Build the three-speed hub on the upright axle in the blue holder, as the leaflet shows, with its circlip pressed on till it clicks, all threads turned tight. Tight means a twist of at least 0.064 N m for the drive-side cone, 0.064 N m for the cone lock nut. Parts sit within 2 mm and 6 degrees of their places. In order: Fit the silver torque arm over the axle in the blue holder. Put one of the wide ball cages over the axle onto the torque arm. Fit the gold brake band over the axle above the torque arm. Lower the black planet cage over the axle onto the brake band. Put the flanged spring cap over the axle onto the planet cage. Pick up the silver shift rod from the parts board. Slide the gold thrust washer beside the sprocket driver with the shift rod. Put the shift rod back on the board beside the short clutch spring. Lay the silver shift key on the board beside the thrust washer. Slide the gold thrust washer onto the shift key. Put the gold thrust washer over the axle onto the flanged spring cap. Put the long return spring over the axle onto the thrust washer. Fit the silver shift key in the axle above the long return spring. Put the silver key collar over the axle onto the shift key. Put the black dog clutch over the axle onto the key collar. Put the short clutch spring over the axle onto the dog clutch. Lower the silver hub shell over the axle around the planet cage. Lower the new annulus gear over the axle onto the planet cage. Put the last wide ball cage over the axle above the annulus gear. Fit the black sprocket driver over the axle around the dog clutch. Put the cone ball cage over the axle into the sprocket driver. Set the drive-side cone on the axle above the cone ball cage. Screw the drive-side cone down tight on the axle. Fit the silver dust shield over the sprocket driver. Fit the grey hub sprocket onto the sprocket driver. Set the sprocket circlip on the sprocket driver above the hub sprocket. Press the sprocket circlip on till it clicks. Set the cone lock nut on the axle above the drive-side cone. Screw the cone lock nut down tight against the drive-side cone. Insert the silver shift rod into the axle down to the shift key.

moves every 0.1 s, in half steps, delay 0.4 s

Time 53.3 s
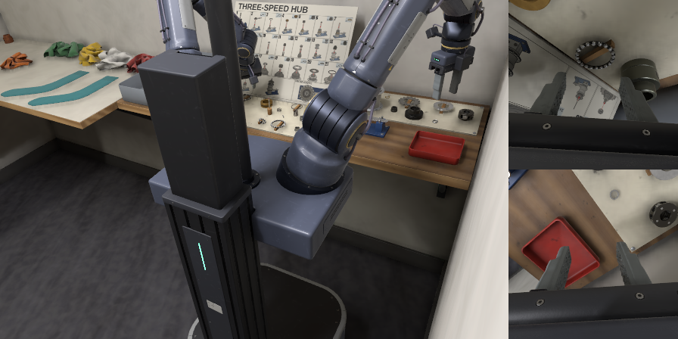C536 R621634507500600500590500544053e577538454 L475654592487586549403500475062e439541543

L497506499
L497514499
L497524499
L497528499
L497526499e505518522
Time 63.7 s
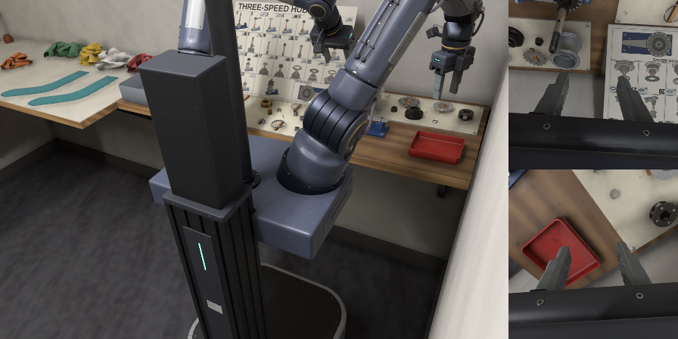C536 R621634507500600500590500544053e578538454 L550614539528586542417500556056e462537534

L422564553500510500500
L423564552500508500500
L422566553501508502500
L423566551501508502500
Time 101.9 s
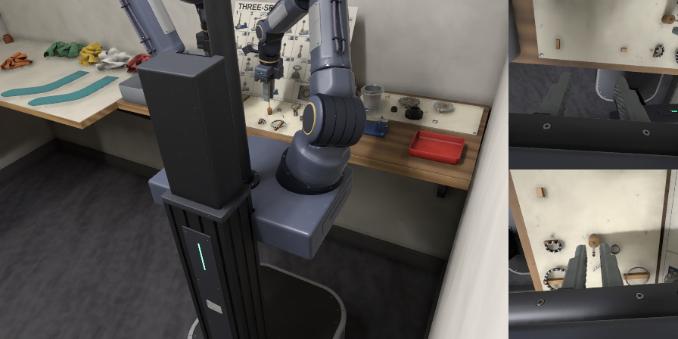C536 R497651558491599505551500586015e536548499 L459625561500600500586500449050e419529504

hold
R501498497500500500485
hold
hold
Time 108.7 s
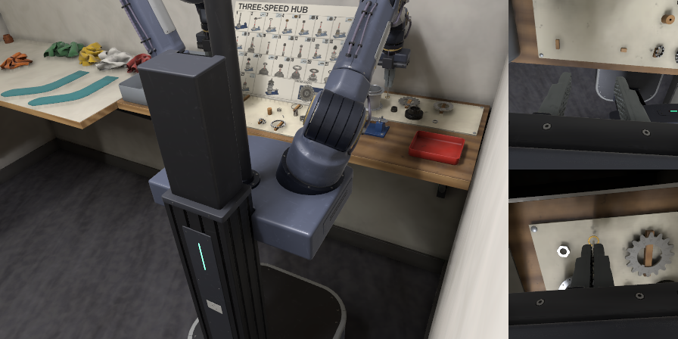C536 R602654571506599509586500448002e569562500 L459625561500600500586500449050e419529504

R501502497
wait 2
R502500495
R503500492
R502500486
R503500483
R501500479
R503500479
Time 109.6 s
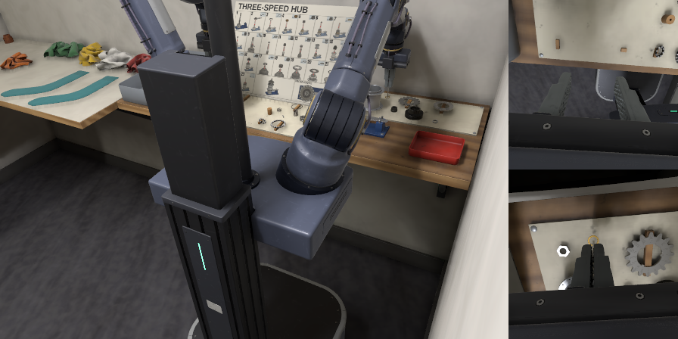C536 R602654571506599509586500448002e569562500 L459625561500600500586500449050e419529504

R501500479
R502500481
R502500481e495492496
R501500479
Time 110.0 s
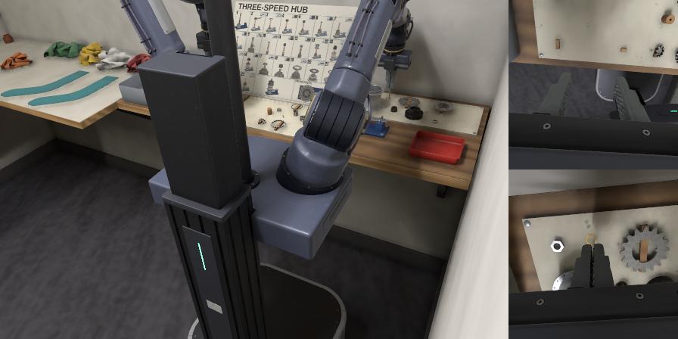C536 R602654567506599510586500449002e570560498 L459625561500600500586500449050e419529504

R501500479
R499500480
R499500480
R499500480
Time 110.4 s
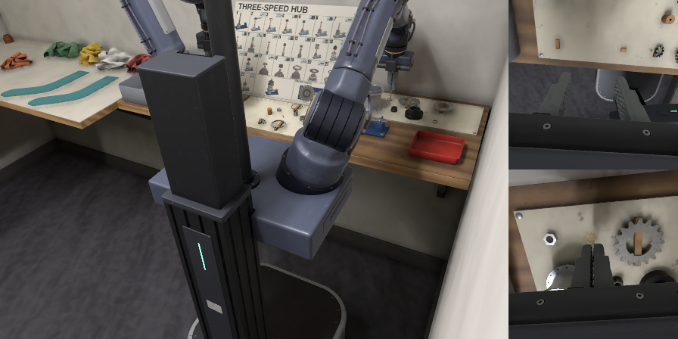C536 R603654564506599509586500448002e569557496 L459625561500600500586500449050e419529504

R499500480
R501500479
R499500480
R501500479
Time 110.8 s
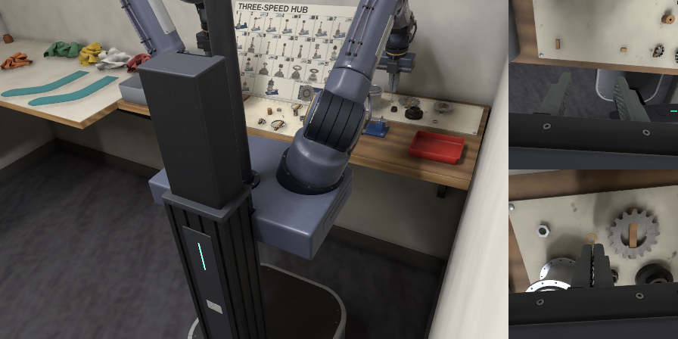C536 R603654560506599509586500448002e569556495 L459625561500600500586500449050e419529504

R501500479
R502500481
R502500481
R502500481
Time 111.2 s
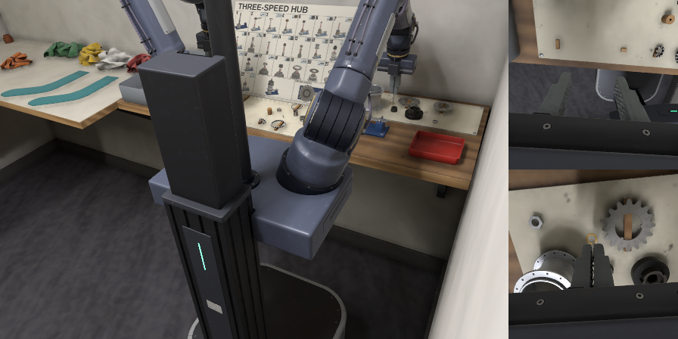C536 R603654557506599509586500448002e570554492 L459625561500600500586500449050e419529504

R503500480
R504500482
R506500481
R506500481
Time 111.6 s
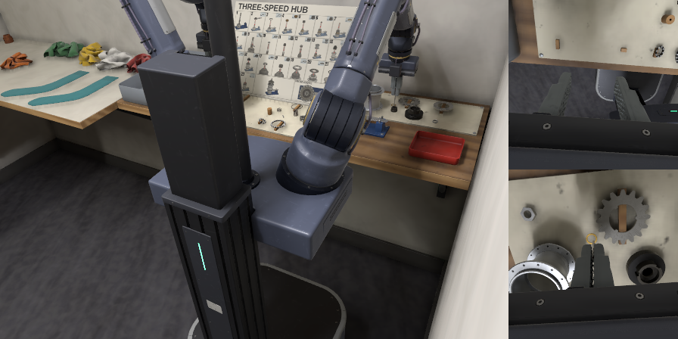C536 R603654553506599509586500448002e570551490 L459625561500600500586500449050e419529504

R508500480
R507500483
R507500483
R507500483
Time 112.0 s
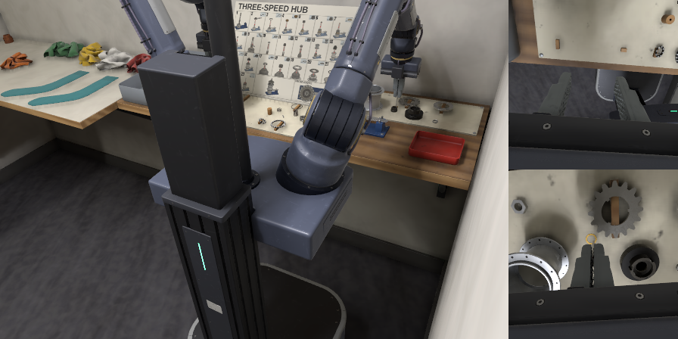C536 R604654550506599509586500448002e571550488 L459625561500600500586500449050e419529504

R506500481
R503500480
R499500480
R497500481
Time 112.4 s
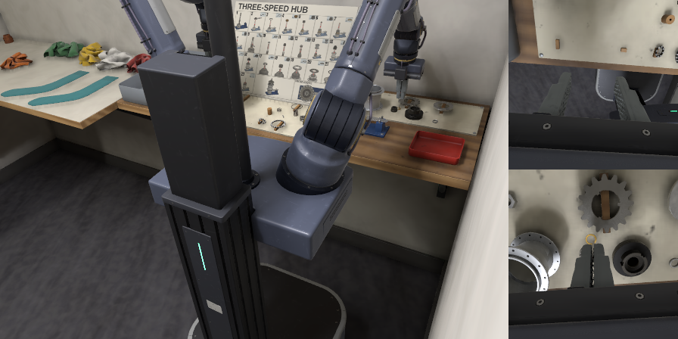C536 R605654547506599509586500448002e571549486 L459625561500600500586500449050e419529504

R495500482
R494500483
R491500482
R487500484
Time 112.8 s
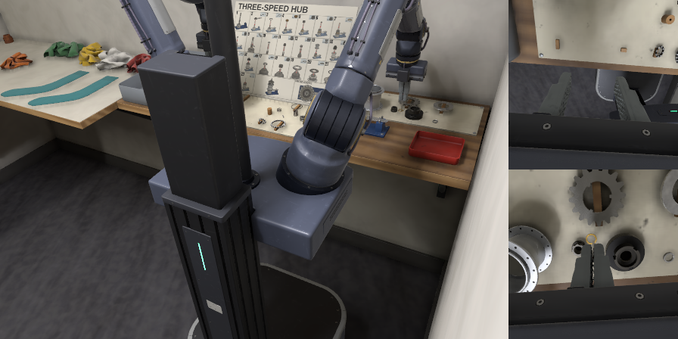C536 R606654543506599509586500448002e572548484 L459625561500600500586500449050e419529504

R486500485
R486500485
R486500487
R486500487
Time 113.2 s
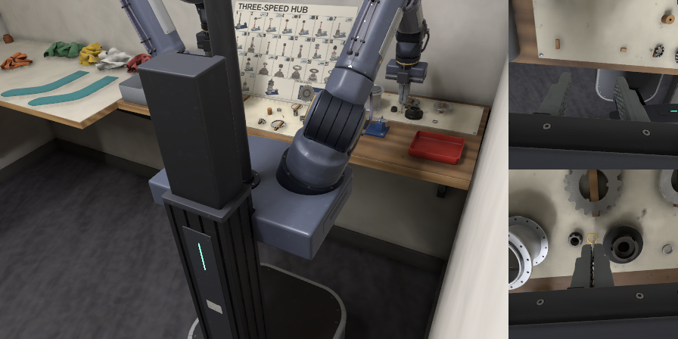C536 R605654540506599509586500448002e571546482 L459625561500600500586500449050e419529504

R486500487
R486500487
R485500488
R486500489
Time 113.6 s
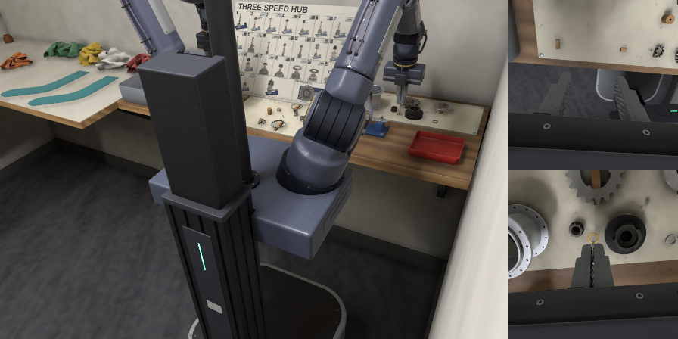C536 R602654538506599509586500448002e570544480 L459625561500600500586500449050e419529504

R486500489
R485500488
R485500488
R486500489
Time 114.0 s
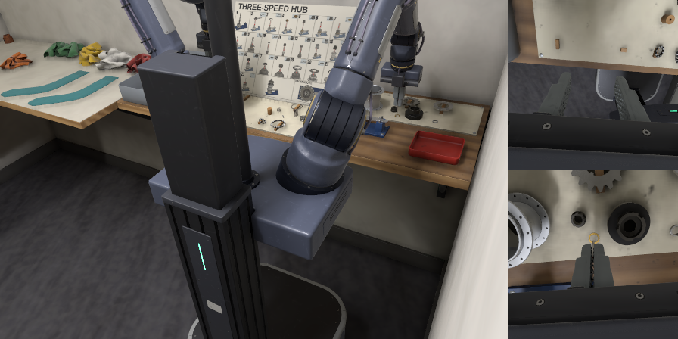C536 R599654535506599509586500448002e569543479 L459624561500600500586500449050e419529504

R489500492
R492500493
hold
R499496498
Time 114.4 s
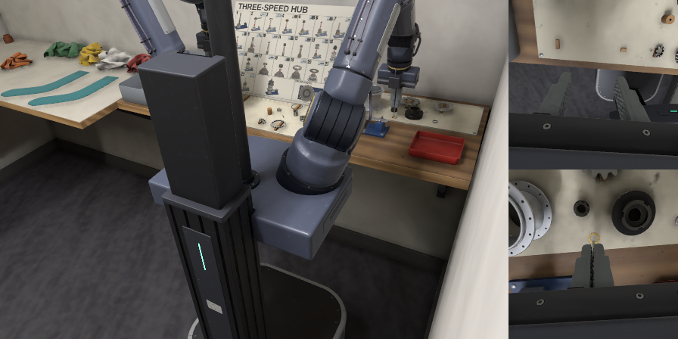C536 R596654533506599509586500448002e567541477 L459624561500600500586500449050e419529504

R503490501
R504482503
R503482501
R502486499
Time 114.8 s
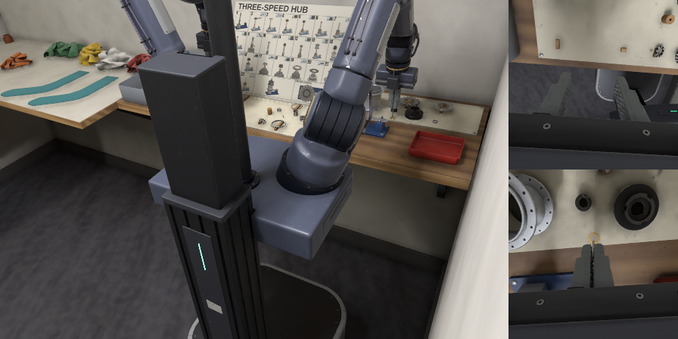C536 R595654532506599509586500448002e567541477 L459625561500600500586500449050e419529504

R502492499
hold
hold
R499498498
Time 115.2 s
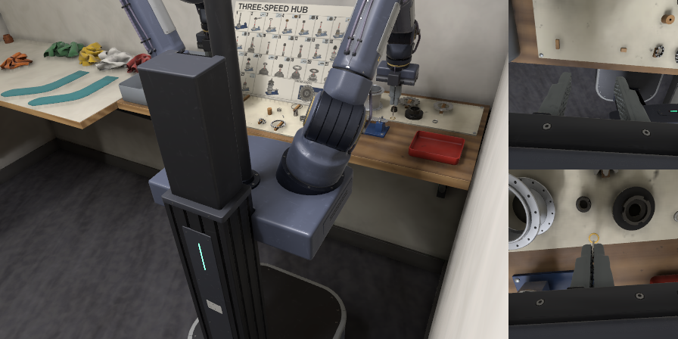C536 R596651533506599509586500448002e567540476 L459624561500600500586500449050e419529504

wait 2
R499490498
R497480499500498500500
R486468503500494500500
R471464506500486500500
R449464510500478500500
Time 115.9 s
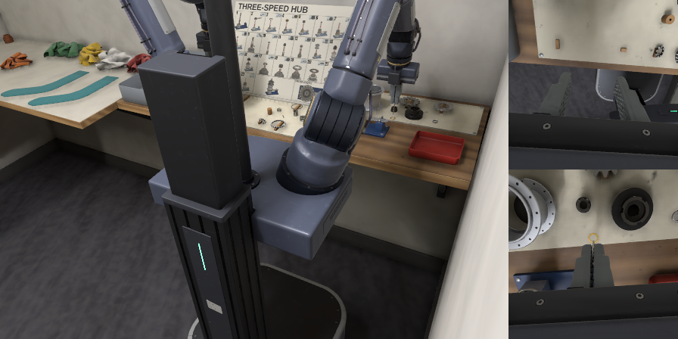C536 R596650533506599509586500448002e567540475 L459624561500600500586500449050e419529504

R431470515498470501500
R410478521500460500500
R396490526500452500500
R386498527500448500500
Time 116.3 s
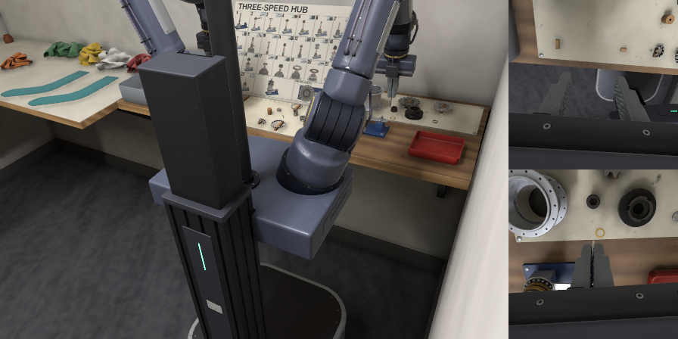C536 R592644534505599510589500454002e565538472 L459624561500600500586500449050e419529504

R384500528500448500500
R384500528501446502500
R382500529501446502500
R386502527500448500500
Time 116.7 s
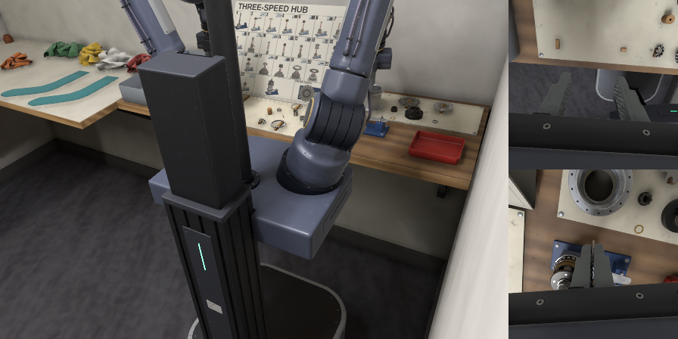C536 R570641540502599510599500487002e559535472 L459624561500600500586500449050e419529504

R384500528500448500500
R381500527500446500500
R382500529501446502500
R383502526501446502500
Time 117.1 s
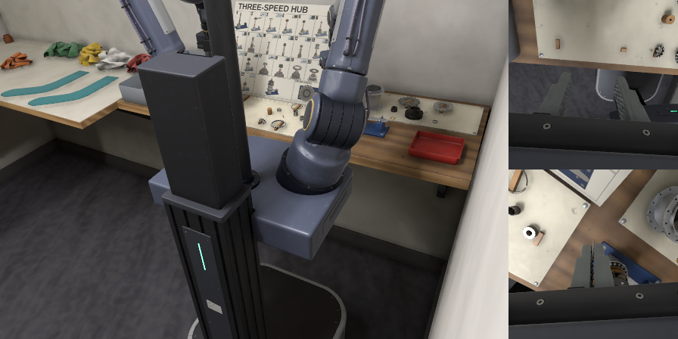C536 R550641545498599510598500519002e556536475 L459625561500600500586500449050e419529504

R387502526501448502500
R393504523500452500500
R399508522500454500500
R420512518500462500500
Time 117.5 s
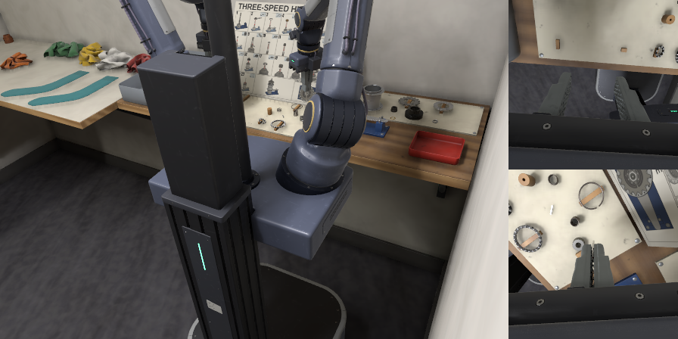C536 R526641551494599509584500554002e550538483 L459625561500600500586500449050e419529504

R439512513501472502500
R462512508501482502500
R479510504
R493506499500496500500
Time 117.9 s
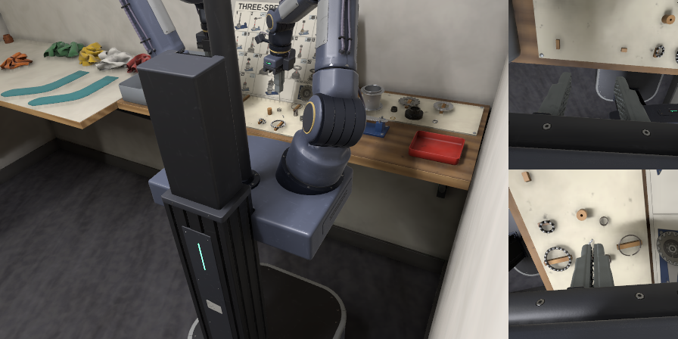C536 R503643557492600505559500581002e541545495 L459625561500600500586500449050e419529504

hold
R501498497
hold
hold
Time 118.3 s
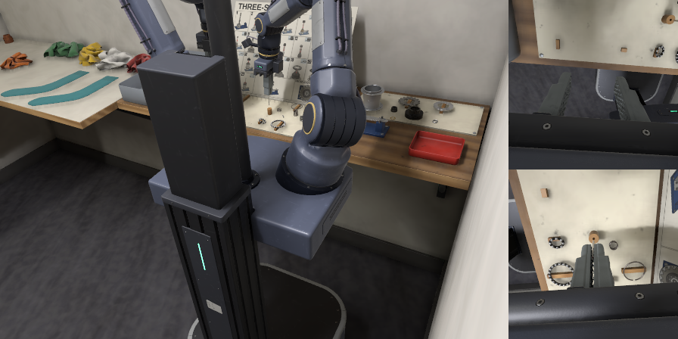C536 R497645558491599505552501586002e538547498 L459625561500600500586500449050e419529504

R501502497
R501506497
R501510497
R501514497
R501514497502500499500
R501512497
R501510497
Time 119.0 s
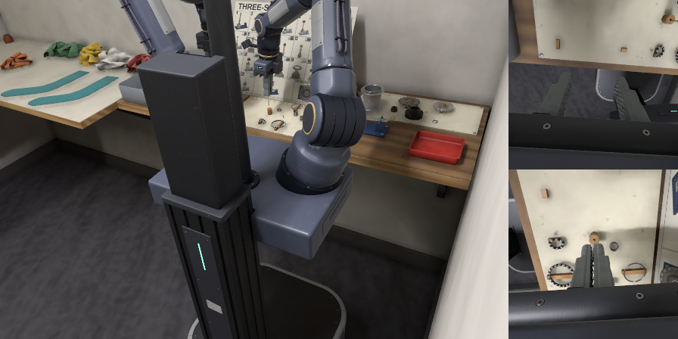C536 R497646558491599505551501586002e538548498 L459625561500600500586500449050e419529504

hold
R501512497
hold
hold
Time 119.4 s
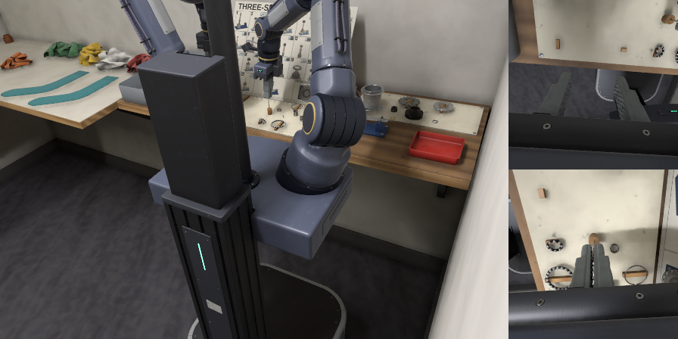C536 R497648558491599505551500586002e538548499 L459624561500600500586500449050e419529504

R501508497
R501504497
R499504498
R499506498
R499508498
R499510498501500502500
R499512498
hold
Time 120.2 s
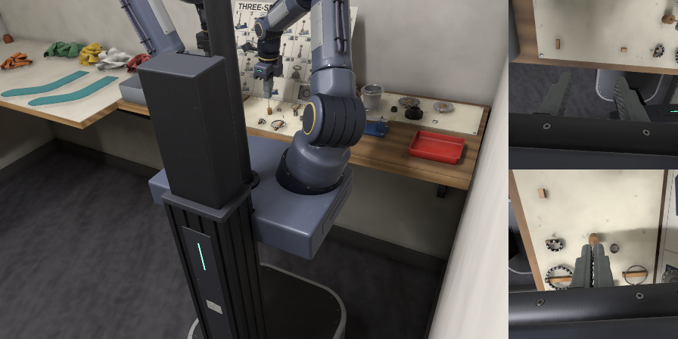C536 R497648558491599505551500586002e538548499 L459625561500600500586500449050e419529504

hold
R499508498
R501504497
R501502497
R503500496
R503502496
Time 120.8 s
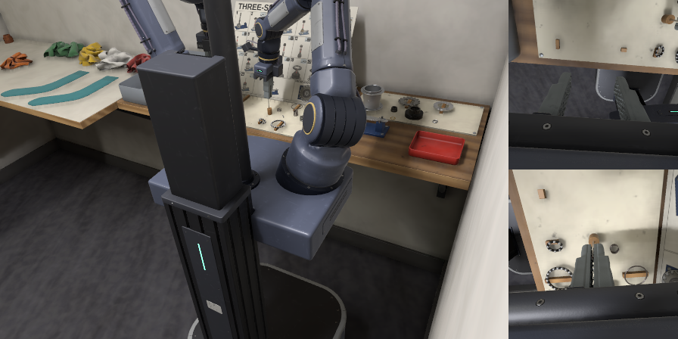C536 R497648558491599505551500586002e538548499 L459625561500600500586500449050e419529504

R503506496
R501508497
R501506497
hold
hold
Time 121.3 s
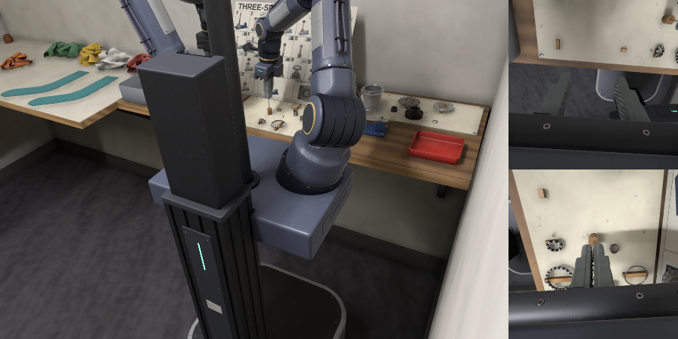C536 R497649558491599505551500586002e538548499 L459625561500600500586500449050e419529504

hold
R499500498
R499506498
R501512497
R501516497
R501514497
